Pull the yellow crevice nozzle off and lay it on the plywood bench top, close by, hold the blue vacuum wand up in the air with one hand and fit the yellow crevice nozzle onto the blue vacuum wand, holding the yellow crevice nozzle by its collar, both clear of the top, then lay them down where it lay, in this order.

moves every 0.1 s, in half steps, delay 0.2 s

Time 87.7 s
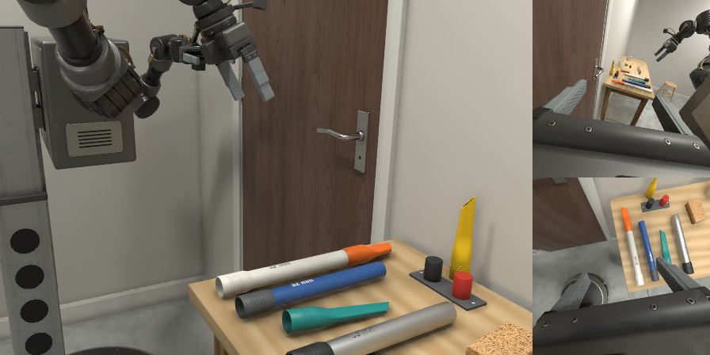C516 R496531487542590510546488412110e424477434 L465525636558510419419499442110e390566713

hold
R503500502
R514496508504496498500
R534492517508490496500
R558488529513482492500
R584486537517478490500
R606486544520476485500
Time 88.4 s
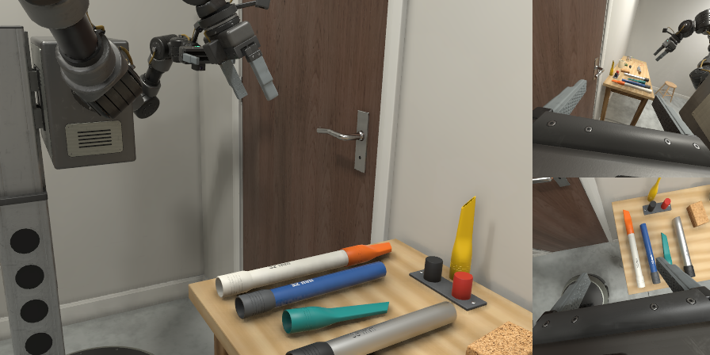C516 R498531488543589513548490413110e426478433 L465525636558510419419499442110e390566713

R629488543526476481500e598562483
R645496537529478476500e606584482
R659508525530482475500e610600487
R671528508529490474500e608612493
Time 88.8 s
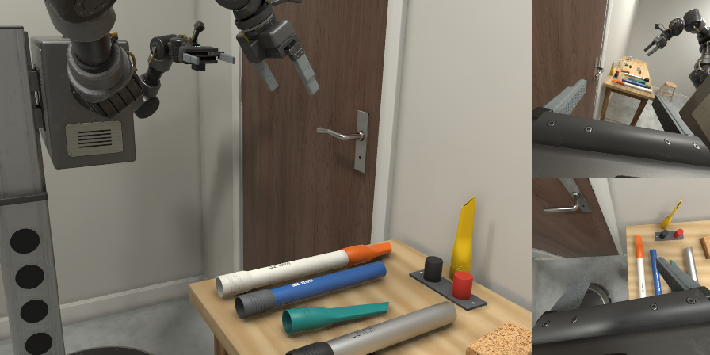C516 R517528496547583531560496420110e441485431 L465525636558510419419499442110e390566713

R675554489526498477500e599622499
R671582469522508479500e589630506
R659612449517514483500e574640510
R640640435509520487500e558642514
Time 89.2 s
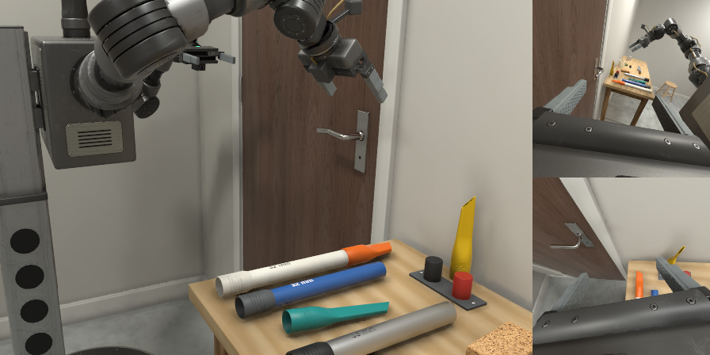C516 R544531499554569548567500426110e461504430 L465525636558510419419499442110e390566713

R618662424505524493500e547640521
R592674423498526499500e533626523
R565672426496526502500e515610520
R539660435492522504500e506592519
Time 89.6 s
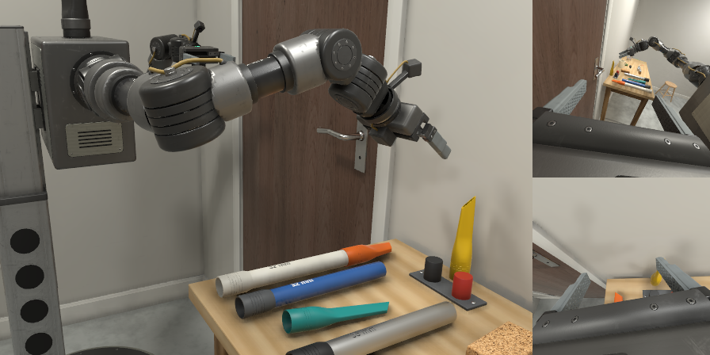C516 R575557487565558549559502419110e473530432 L465525636558510419419499442110e390566713

R519630445494518505500e501572516
R507596459494512505500e499550512
R502554477495508504500e498528506
R501522491
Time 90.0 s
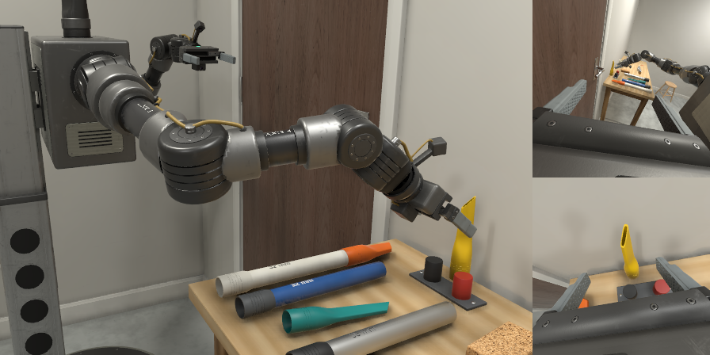C516 R585588474569562537547501412110e476548436 L465525636558510419419499442110e390566713

hold
hold
hold
R511522508500500500460
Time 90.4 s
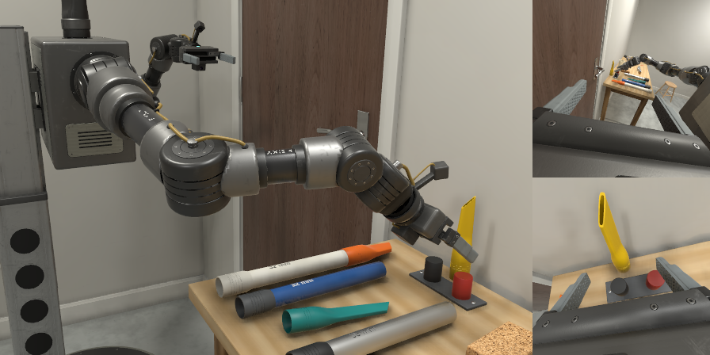C516 R585595471569564534544500410110e476552437 L465525636558510419419499442110e390566713

R527546517502500501460
R542562527502500501460
R549558528501502498460
R543544523
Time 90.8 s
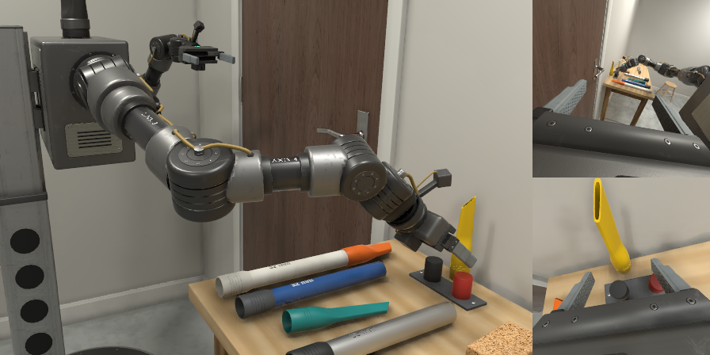C516 R587599472569564534544500410095e478555440 L465525636558510419419499442110e390566713

R530530516
R517512507500500500500
hold
hold
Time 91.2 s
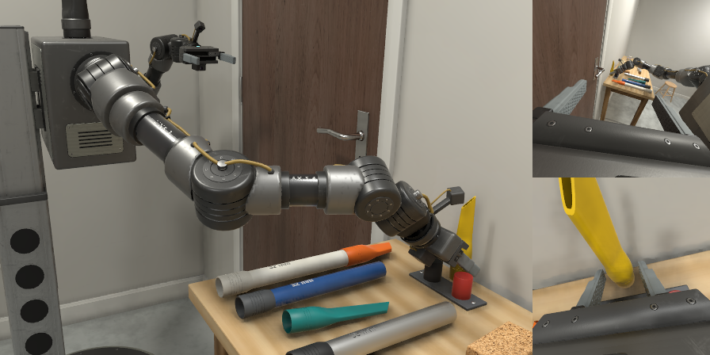C516 R595608477570563534543500410055e485562449 L465525636558510419419499442110e390566713

R499500502500500500460
R499500502500500500460
R500500500500500500460
R500500500500500500460
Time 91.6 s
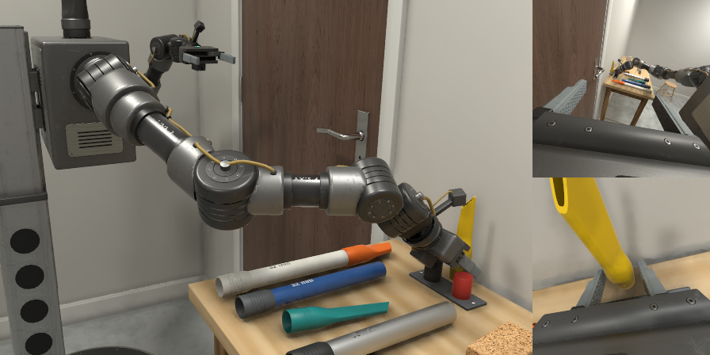C516 R596608477570563534543501410054e486563450 L465525636558510419419499442110e390566713

R500500500500500500464
hold
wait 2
R500482500
R500464500
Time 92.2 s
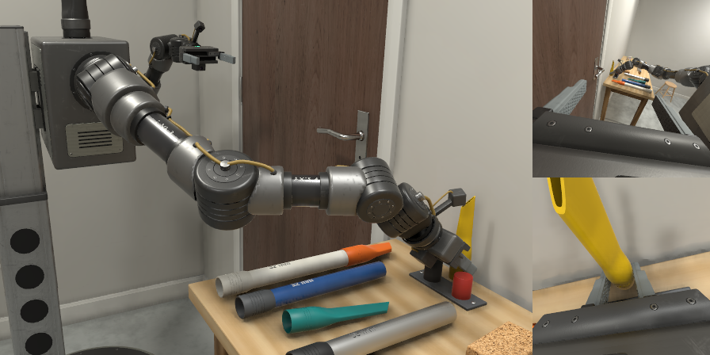C516 R596609477570563534543501410035e486563450 L465525636558510419419499442110e390566713

R500438500
R497430498502504501500
R490426493520522509500
R482436487541542519500
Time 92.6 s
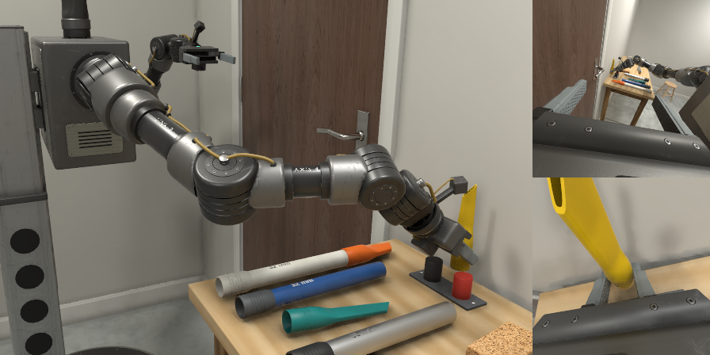C516 R596601477570563534543501410035e486560449 L465525636558510419419499442110e390566713

R474456481558558526500e482504484
R469474481564566531500
R469486481567572533500
R469486481569572534500
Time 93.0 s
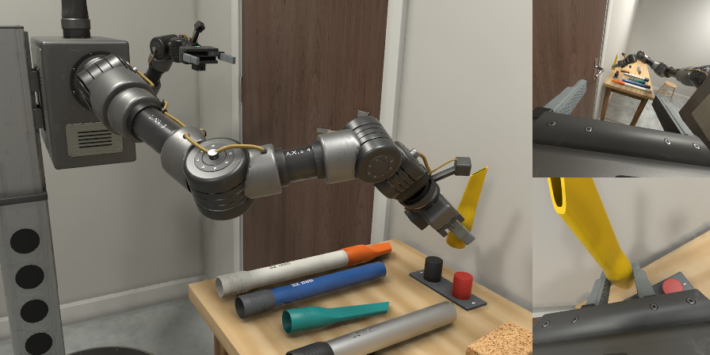C516 R592590474571563531515530406035e484557445 L465525636558510419419499442110e390566713

R469486481568572531500
R468486480568572531500
R468488480568574531500
R468492480568572531500e492510497
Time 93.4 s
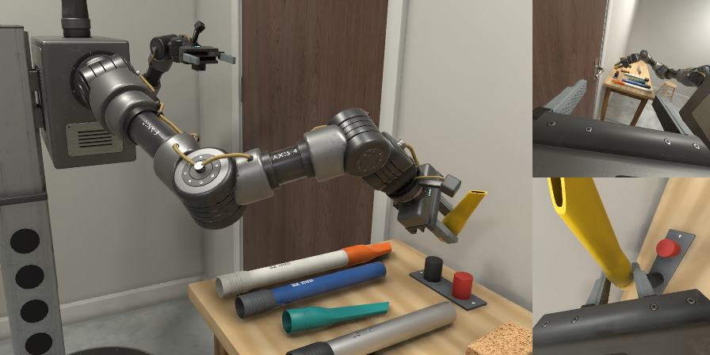C516 R586587471571565526464566434035e480560444 L465525636558510419419499442110e390566713

R469502481570574530500e480504486
R471512479569576527500e475512487
R471518479569576524500e469516485
R468522480568576521500e471522489
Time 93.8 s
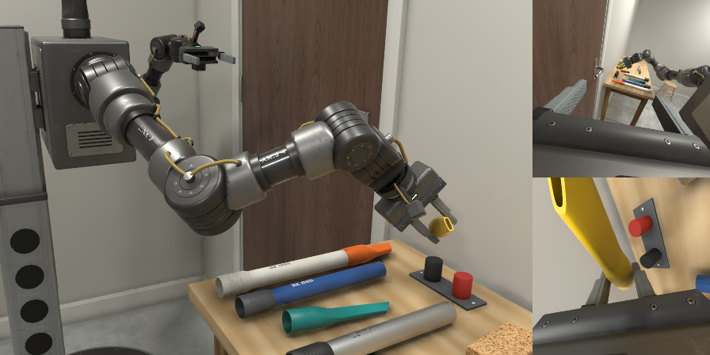C516 R580587467570568523431572493035e478563443 L465525636558510419419499442110e390566713

R468524480568578521500e469514485
R469524481568578521500e470506484
R469522481567578523500e473504486
R468524480565574522500e476506488
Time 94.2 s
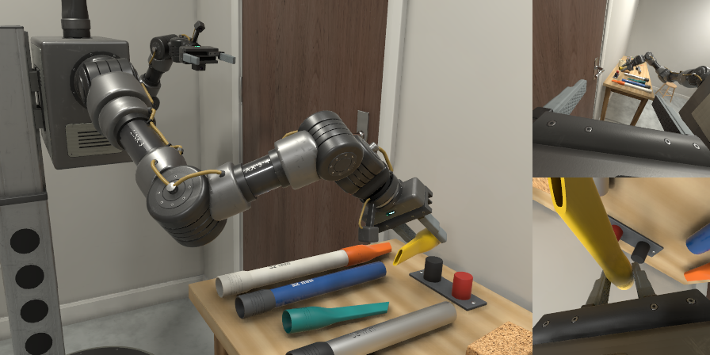C516 R575590463570569519433555550035e472566440 L465525636558510419419499442110e390566713

R471540482561568521500e477528501
R476560485552558517500e477546511
R484578491534538512500
R493580495514518505500
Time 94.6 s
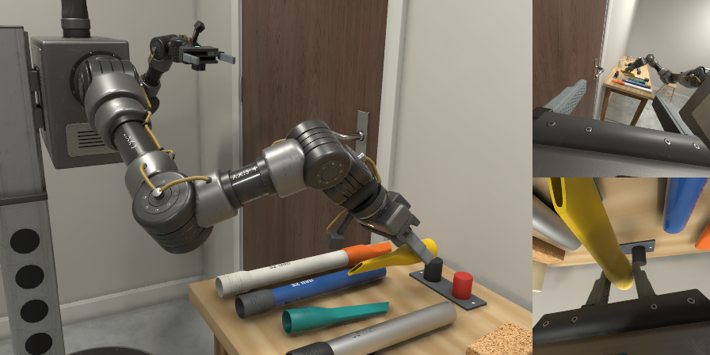C516 R569597459568572515468511594035e467568438 L465525636558510419419499442110e390566713

R498556499
R500526500
hold
hold
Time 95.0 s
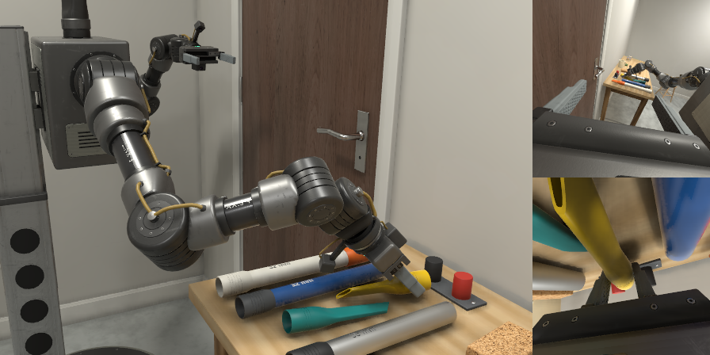C516 R568609458567573514480500598035e463577441 L465525636558510419419499442110e390566713

hold
R500500500
R502504501
R502508501
R500512503
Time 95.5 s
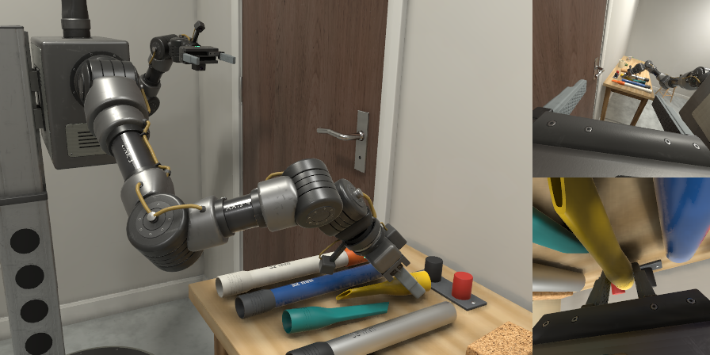C516 R568610458567573514480500598035e463578441 L465525636558510419419499442110e390566713

R500512500
R500514500
R500500500
hold
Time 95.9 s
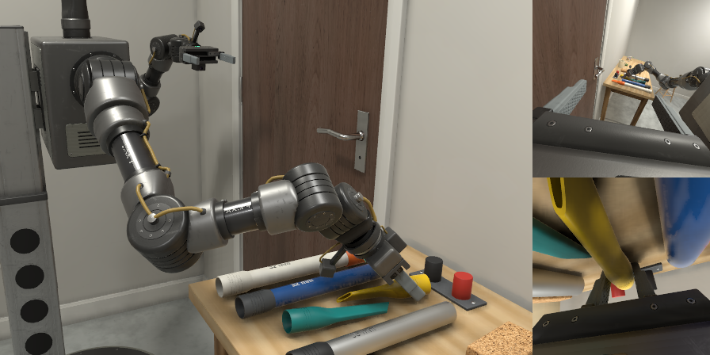C516 R568612458567573514480500598035e463579442 L465525636558510419419499442110e390566713

hold
hold
hold
hold
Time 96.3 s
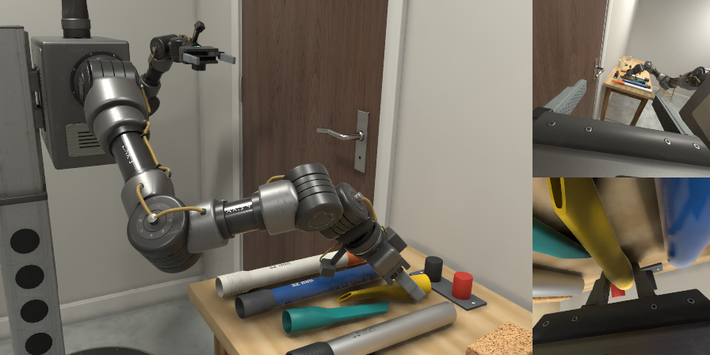C516 R568612458567573514480500598035e463579442 L465525636558510419419499442110e390566713

R500500500500500500513
hold
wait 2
R500496500
R500470500
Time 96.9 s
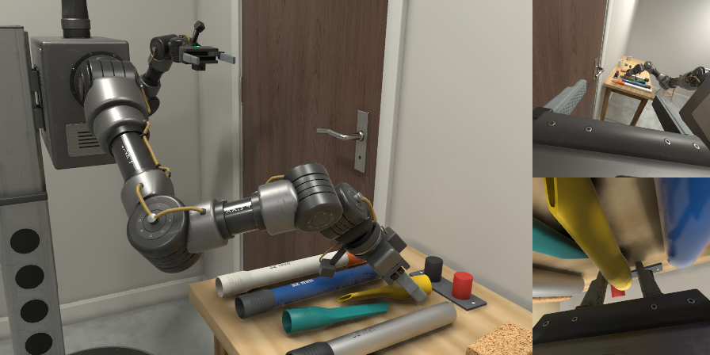C516 R568612458567573514480500598048e463579442 L465525636558510419419499442110e390566713

R500438500497498500500
R498416499484482498500e516434470
R497418500467462494500e510414458
R496442499448442490500e502418460
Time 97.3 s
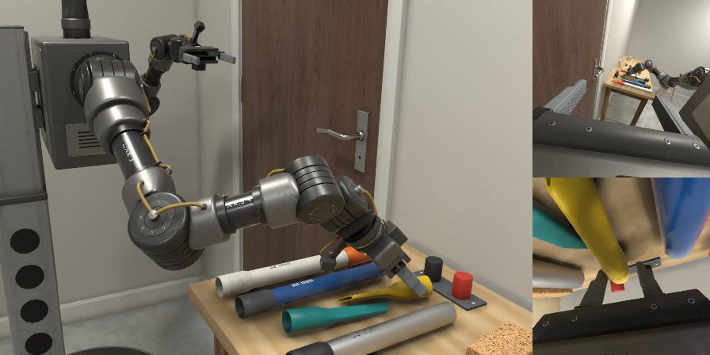C516 R568609458567573514480500598048e464576441 L465525636558510419419499442110e390566713

R496466499436428489500
R496482499429420486500
R496486499429418486500
R496486499429420486500
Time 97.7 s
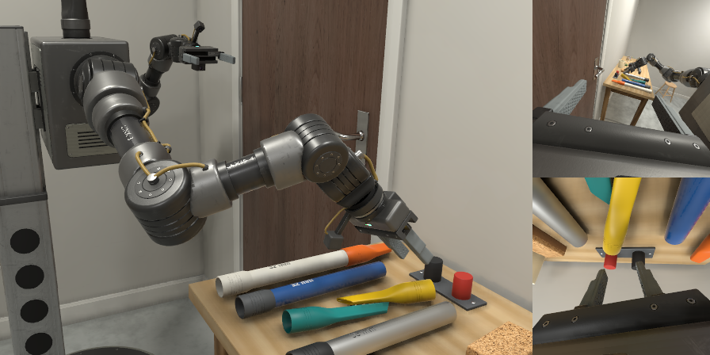C516 R567595458567573514450530581048e465561434 L465525636558510419419499442110e390566713

R494484498427420485500
R494486498427418485500
R494492498427418485500
R496498499429418486500
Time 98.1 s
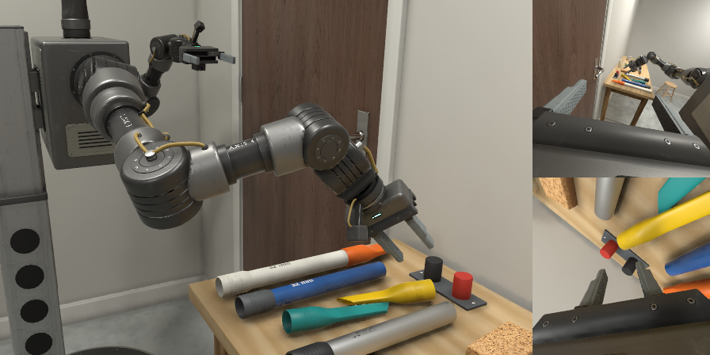C516 R566592458566574514425562524048e464554431 L465525636558510419419499442110e390566713

R496506499429418486500
R496508499429418486500
R494510498429418486500
R494510498430418485500
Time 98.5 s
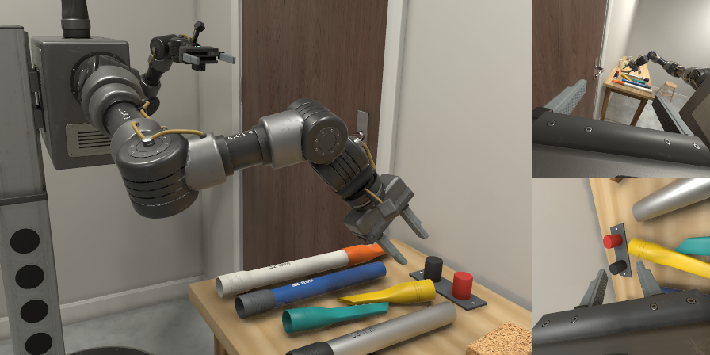C516 R565591458565575514438563454048e463550429 L465525636558510419419499442110e390566713

R496508499428416483500
R496508499427416485500
R496508499430420487500
R497506498453444491500
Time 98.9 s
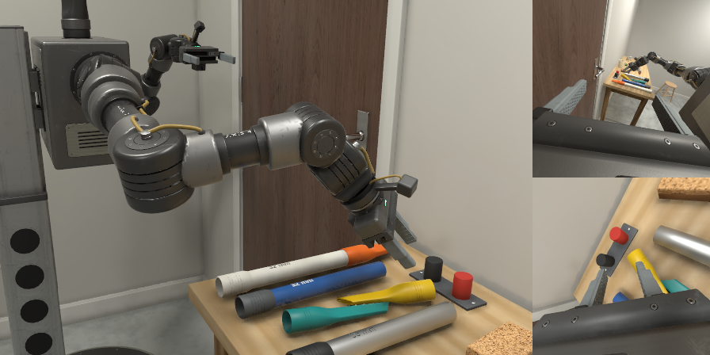C516 R564593458564575514482533407048e462548428 L465525636558510419419499442110e390566713

hold
hold
hold
R498526489500510500500
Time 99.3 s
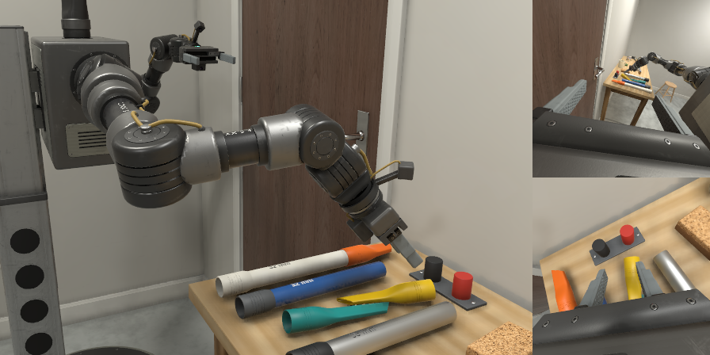C516 R564594457564576514521500402048e462546428 L465525636558510419419499442110e390566713

R498552479500520500500
R496574475500522500500
R498572482500514500500
R499562492500506500500
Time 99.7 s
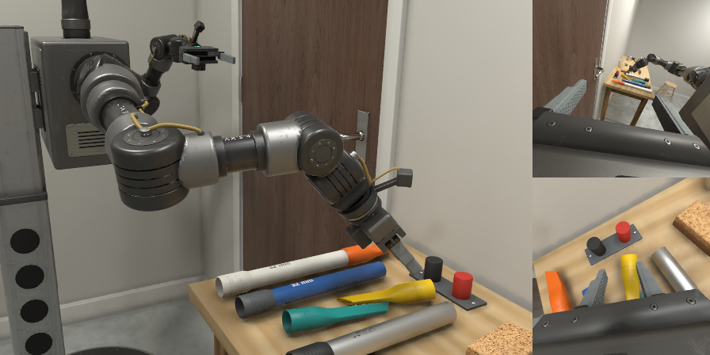C516 R564599455564576510516500401048e461548428 L465525636558510419419499442110e390566713

R500544497
R499524502
hold
hold
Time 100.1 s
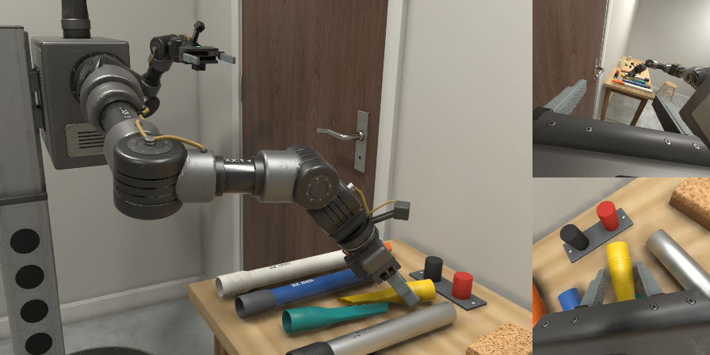C516 R564611453565576506509500400048e460550428 L465525636558510419419499442110e390566713

R500498500500500500460
R500500500500500500460
R500500500500500500460
R500500500500500500465
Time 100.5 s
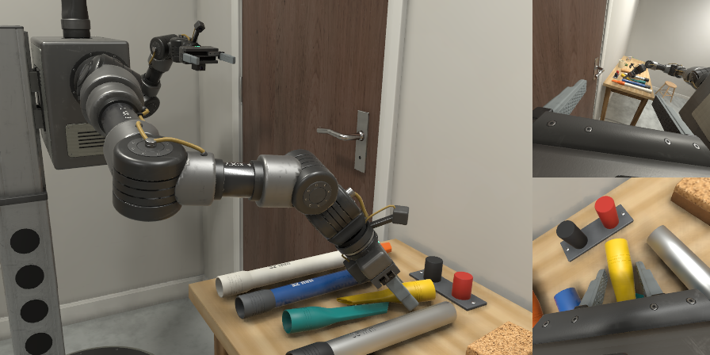C516 R563612453565576506509500400048e460551428 L465525636558510419419499442110e390566713

hold
hold
R500468500 L515498476491490516460
R499434502 L530496450482478532460
R497402508 L541494428477470543460
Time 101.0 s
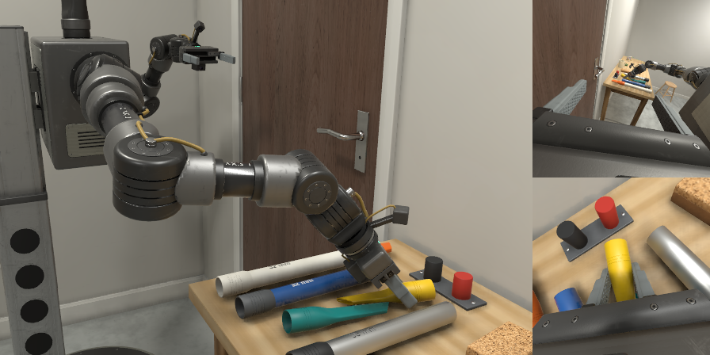C516 R564612453565576506509500400035e460551428 L465525636558510419419499442110e390566713

R491396516500496503500 L544494424476466547466
R478398541504490505500 L546496422475464549500
R465414566507484507500 L546496425475464549500e608390469
R455428588509478509500 L544496424475466549500e595358467
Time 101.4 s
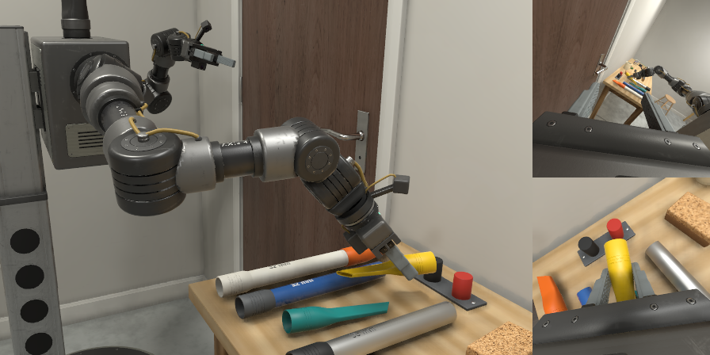C516 R563599454565575506509500400035e460548428 L471525627566514426430476433071e405559710

R451440597510476510500 L543496425475466549500e581336462
R447446599509474511500 L540496426475466549500e570320447
R445446601509474511500 L540498426475464549500e561320431
R445446601510474510500 L540498426475464549500e551326414
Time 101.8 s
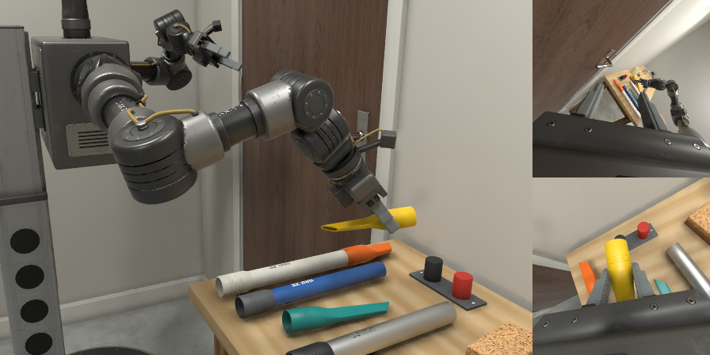C516 R555582469560578518522506403035e463544428 L480524610575527440463443427058e423535703

R444446603512474511500 L542498424477464550500e546348400
R445446601512474511500 L539498425477464550500e536366393
R445444601511474513500 L537498423475466549500e530392392
R443444602509474511500 L537498423475464549500e529414390
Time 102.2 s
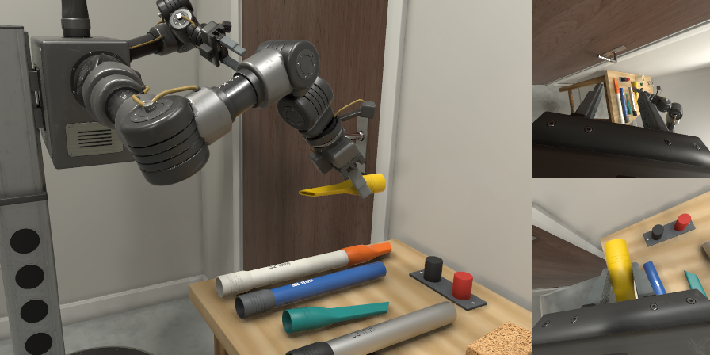C516 R545572488551580532536514408035e467537429 L488523595576543452500425433058e434504689

R443446602510474510500 L537498423475466549500e522428393
R443446602510474510500 L535496427478466545500e520442396
R443444602512474511500 L531496432478470541500e519462408
R443442602512474511500 L520498455486480527500
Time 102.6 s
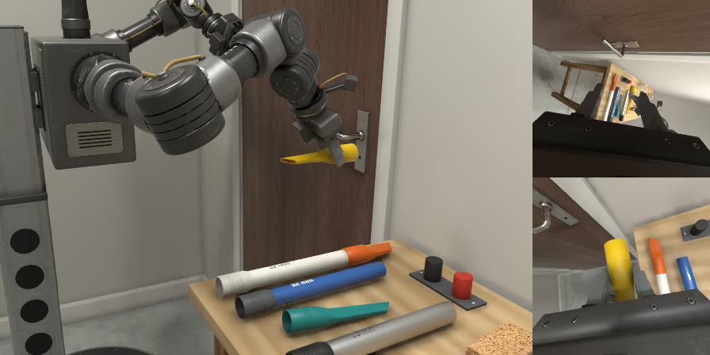C516 R535562507539581544550522416035e472526432 L496523581570560461539422450058e439487668

R443442602512474511500 L508500481
R442442603510474510500
R442442603510474510500
R441442600510474510500e529442542
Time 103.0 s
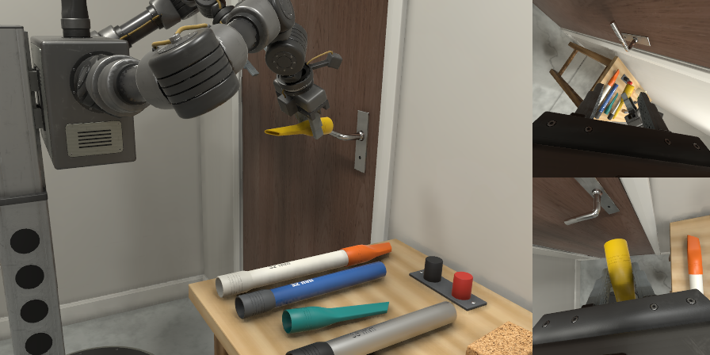C516 R524552525526579555561531427035e477513436 L500523571562569464560428465058e442481655

R443444597512474511500e528446544
R442444599512474511500e528446547
R443444597512474511500
R446448589510476510500
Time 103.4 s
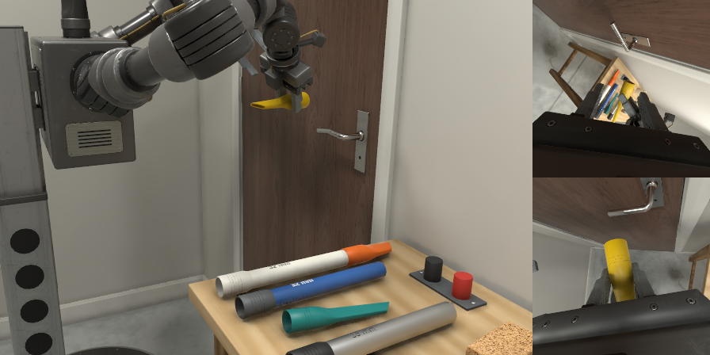C516 R515543542514578562569537438035e482502444 L500523572563569464559428465058e442482655

R454456575509480509500
R471472548
R488488521503494502500
hold
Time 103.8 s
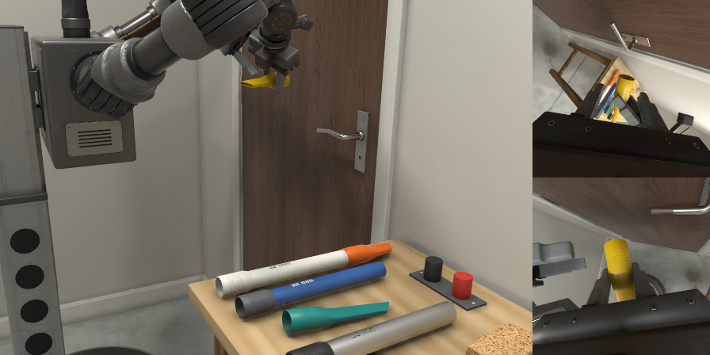C516 R504532561497574568575546453035e486492453 L500523572563569464559427465058e442482655

hold
hold
L515514493500502500496
L532530483
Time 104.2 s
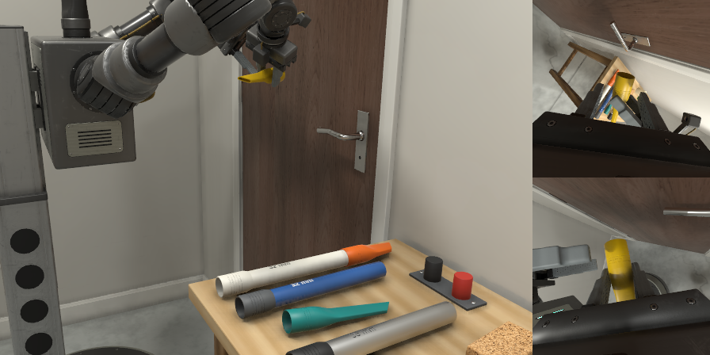C516 R502530563495573569576548456035e487490455 L500523571563569464559428465058e442482655

L541542477
L539540476
L530534482498500499500
L521524488
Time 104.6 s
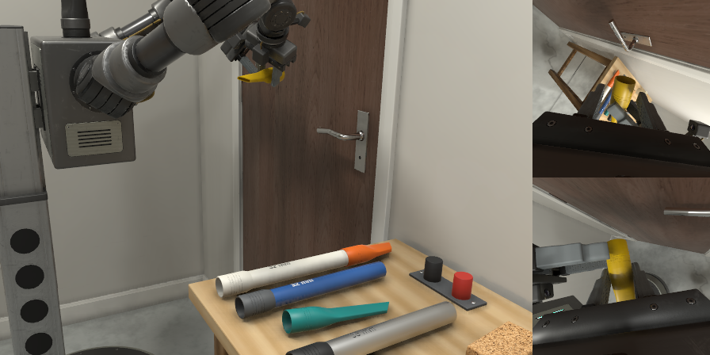C516 R502530564495573568576548455035e487490455 L504527569562569463559428464054e445485652

L510512493
L504504498
hold
L500500500500500500460
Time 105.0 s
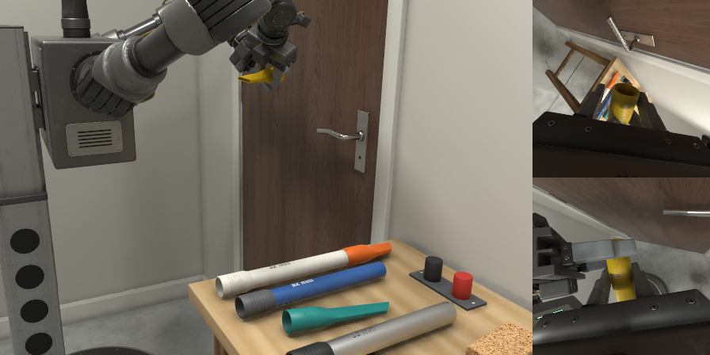C516 R502530563495573569576548455035e487490455 L509533566562569463559427465054e448489650

L500500500500500500460
L500500500500500500460
L499500502500500500460
L497502500502500501464
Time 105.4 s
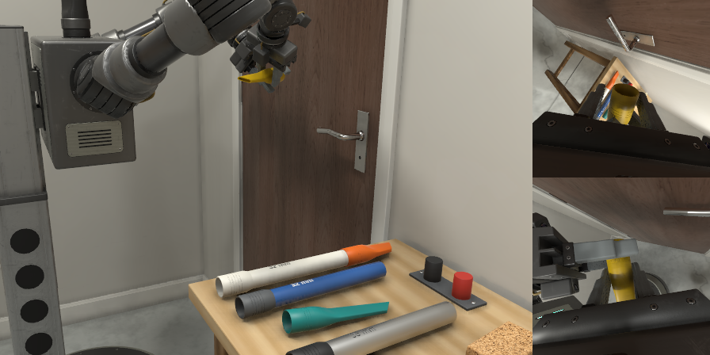C516 R502530563495573569576548456035e487490455 L509533566562569463559427465046e448490650

hold
hold
L497500500500500500500
hold
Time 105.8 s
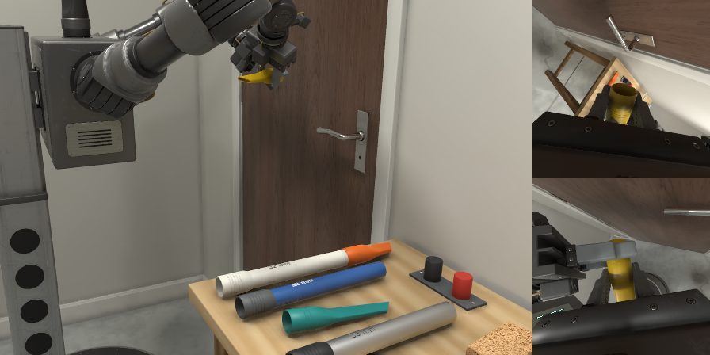C516 R502531563494573569576548456035e487490455 L509532566562569463559427465035e448489649

hold
hold
hold
R503498500500502500515
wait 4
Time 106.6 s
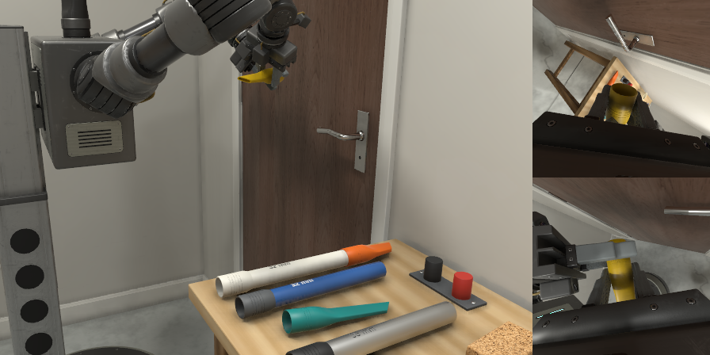C516 R502531563494573568576548456035e487490455 L509532566562569463559427465035e448489649

hold
R503484492
R512456476
R524442456500502497500 L499500509515514493500
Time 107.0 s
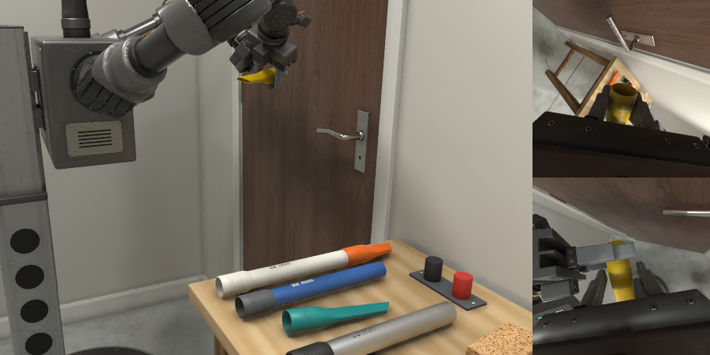C516 R502530563494573568576548455050e487490455 L509533566562569463559427465035e448489649

R533452433498504496500e475508470 L498502523543536481500
R535490417496508492500e476530458 L497502535564556472500
R533534408494512491500 L499500539576564468500
R531568404492516487500 L499500539578564467500
